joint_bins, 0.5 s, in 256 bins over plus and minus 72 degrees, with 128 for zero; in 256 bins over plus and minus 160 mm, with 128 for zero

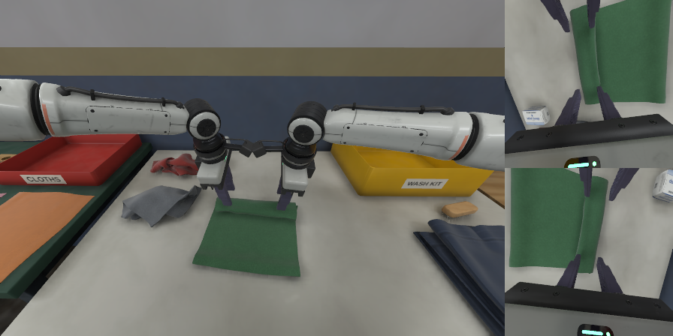R joints 101 26 -99 92 88 -76 -18, 542 -83 69, 25 6 -97, 97 -10 24, 40. L joints 111 21 -115 86 102 -63 -35, 558 69 68, 23 -11 -97, -96 10 -24, 41. Torso joints 284. Base. Head 0 36. Camera 158 0 449, 81 0 -58, 0 -100 0

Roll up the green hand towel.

124 119 133 98 145 116 106 80 119 116 134 94 145 107 105 81 128 128 128 128 128 128
